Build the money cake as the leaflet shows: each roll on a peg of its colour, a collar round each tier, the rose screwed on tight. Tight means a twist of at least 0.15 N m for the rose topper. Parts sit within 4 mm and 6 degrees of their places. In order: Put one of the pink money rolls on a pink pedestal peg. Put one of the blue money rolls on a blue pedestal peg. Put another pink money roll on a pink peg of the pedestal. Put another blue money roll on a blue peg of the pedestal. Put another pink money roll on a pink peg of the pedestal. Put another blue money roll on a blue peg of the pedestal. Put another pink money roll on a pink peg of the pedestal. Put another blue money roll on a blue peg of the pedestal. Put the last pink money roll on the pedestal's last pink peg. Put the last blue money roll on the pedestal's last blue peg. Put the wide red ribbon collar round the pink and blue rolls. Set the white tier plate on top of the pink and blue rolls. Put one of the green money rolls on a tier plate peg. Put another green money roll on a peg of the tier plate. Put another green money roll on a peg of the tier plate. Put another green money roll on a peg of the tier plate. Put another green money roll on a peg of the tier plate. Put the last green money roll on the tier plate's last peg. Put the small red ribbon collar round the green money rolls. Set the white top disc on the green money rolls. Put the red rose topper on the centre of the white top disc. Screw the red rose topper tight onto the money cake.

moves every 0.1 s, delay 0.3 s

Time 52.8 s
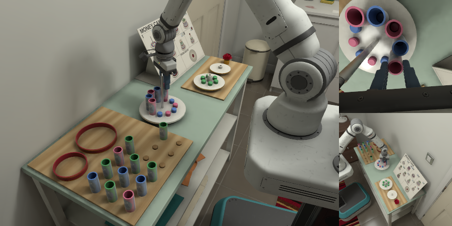C538 R495653485500600500451500587027e544517446

hold
R501501500500500500517
hold
hold
hold
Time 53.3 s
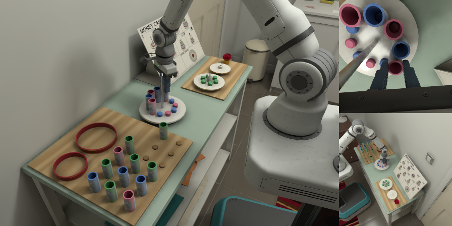C538 R495655485500600500451500587026e543519448

R502497499
R502485499
R503473497
R511467488500503500500
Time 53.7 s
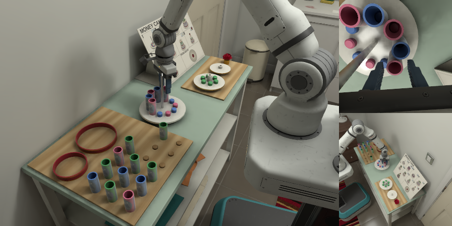C538 R495655485500600500451500587043e543519448

R521470476500506500500
R527483465500507500500
R527497456499508500500
R515504450499508500500
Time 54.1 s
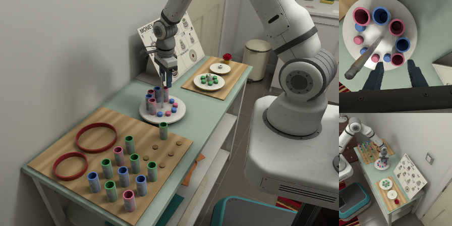C538 R497646483500600500452500588043e548512443

R501505448500508500500
R488506447500507500500
R480506449499507500500
R477506450499508500500
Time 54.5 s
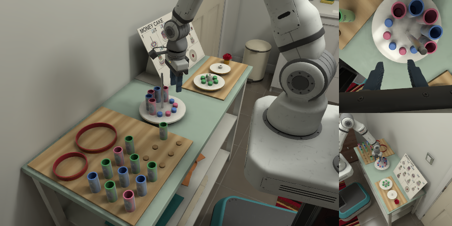C538 R506642465500600500463500593043e554504433

R476506450500508500500
R475506450500508500500
R475506450499508500500
R475506450499507500500
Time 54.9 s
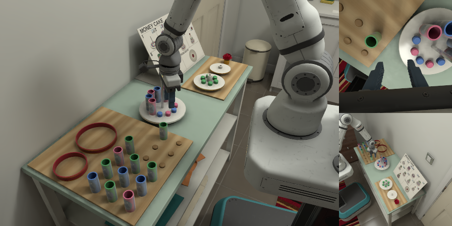C538 R499644443500600500474500596043e548504422

R475506450500507501500
R475506450500508501500
R475506450499508500500
R475506450499508500500
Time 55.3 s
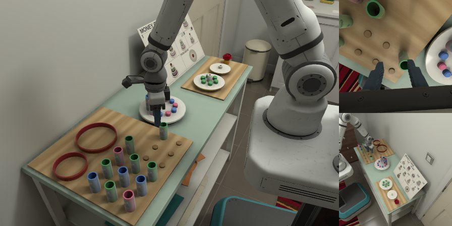C538 R488647422500600500485500599043e541506411

R475506451500508500500
R477506453500507501500
R479506457499506501500
R483505465499504500500
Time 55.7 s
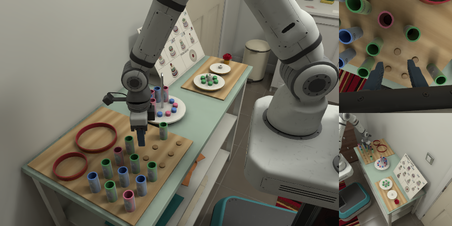C538 R477649400500600500497500600043e534510399

R488504473500502500500
R493502485
hold
hold
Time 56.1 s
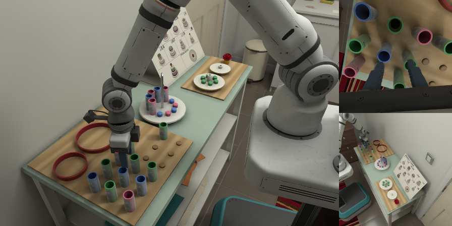C538 R468651382500600500506500600043e528516389

hold
R501509499
R501517499
R501519499
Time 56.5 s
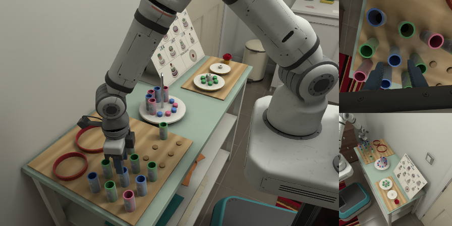C538 R466652378500600500506500600043e527517387

R502515500
R502508500
hold
hold
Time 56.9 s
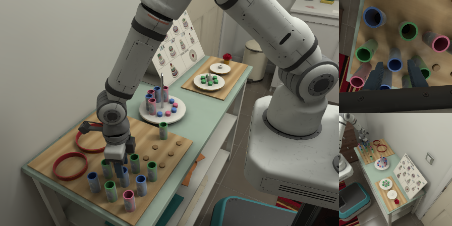C538 R465657378500600500506500600043e524520386

hold
R502500499500501500481
hold
hold
hold
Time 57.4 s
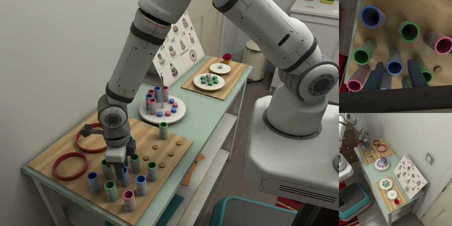C538 R466659378500600500506500600043e523522386

R501501500
hold
R501493500
R501479500
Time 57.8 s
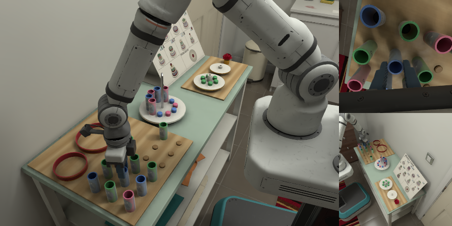C538 R466659378500600500507500600027e523522386

R503465503
R506456507
R510457517
R517465530
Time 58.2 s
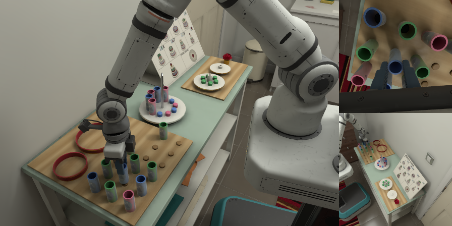C538 R466653378500600500507500600026e526519387

R522477540
R525489546500499500500
R526497548
R527501548
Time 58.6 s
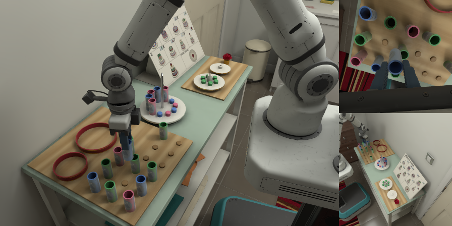C538 R471636388500600500507500600026e538508392

R527502548
R527502549
R526501549
R527501549
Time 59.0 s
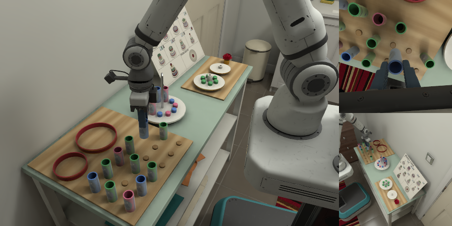C538 R482635409500600499506501600026e546502402

R527501549
R527502549
R526502549
R526502550
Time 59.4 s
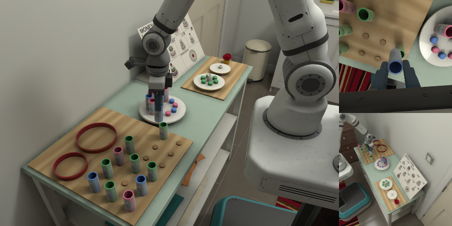C538 R493635431500600499506501600026e551500412

R523502551
R518502553
R510502552
R500502550
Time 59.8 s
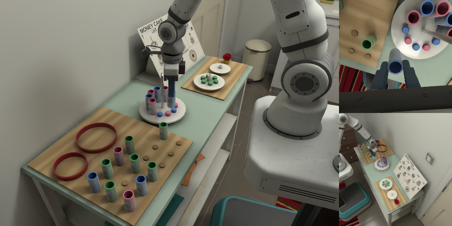C538 R503636452499600500506500600026e556499422

R493502543
R490501534500499500500
R492501521
R497501509
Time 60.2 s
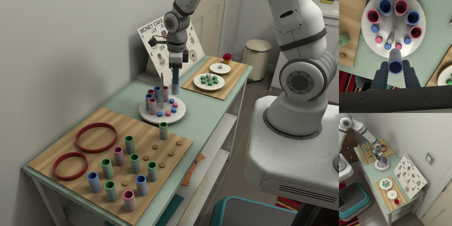C538 R506636474500600500506500600026e557502433

hold
hold
R502509499
R502518499
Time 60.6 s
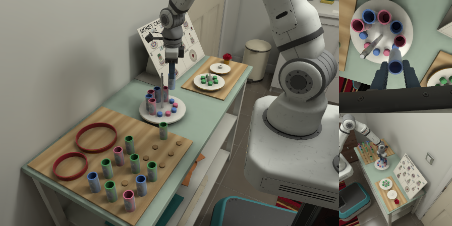C538 R502636481500600499505501600026e555506439

R501525500
R501528500
R502527500
R502524499
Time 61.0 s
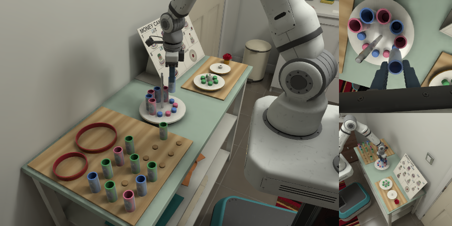C538 R503641481500600500505500600026e553508440

R501519499
R501514500
R502508500
hold
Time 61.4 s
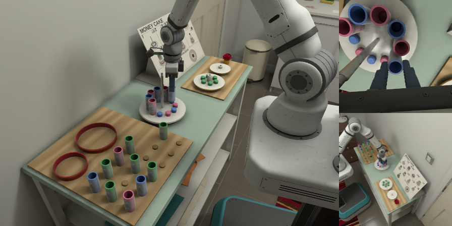C538 R503652481500600500505500600026e548514445

hold
R501501500500500500518
hold
hold
hold
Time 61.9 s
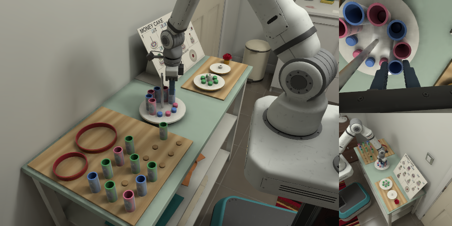C538 R503655481500600500505500600026e546516446

hold
hold
R502493499
R502479499
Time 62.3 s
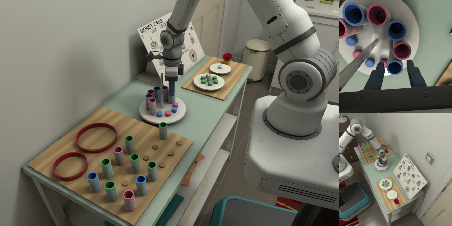C538 R502655481500600500505500600044e546516447

R505472489500503500500
R512477472500507500500
R511488458500509500500
R504497450500510500500
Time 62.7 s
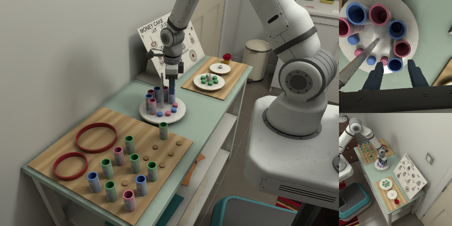C538 R503651481500600500505500600044e548513445

R492503449500510500500
R480505451500510500500
R472505453499510500500
R468505455499511500500
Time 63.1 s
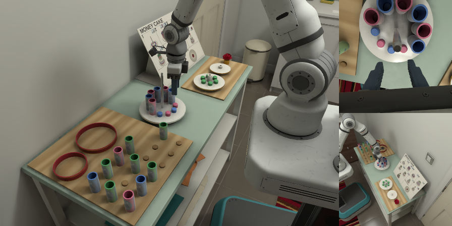C538 R506645465500600500518500598044e552505434

R467505456500511501500
R466505456500510501500
R466505456499510500500
R466505457499511500500
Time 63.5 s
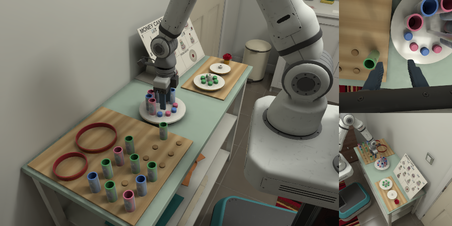C538 R495647444500600500533500594044e544506423

R466505457500511501500
R466505456500510501500
R467505457500510500500
R469505460499510500500
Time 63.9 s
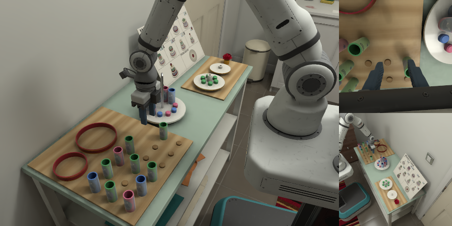C538 R480649426500600500548500588044e536510413

R474504466499507501500
R480503472500504501500
R487502482500503500500
R494501492
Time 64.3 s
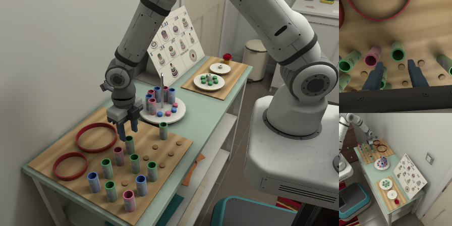C538 R465651407500600500561500580044e528516403

hold
hold
hold
R502509500
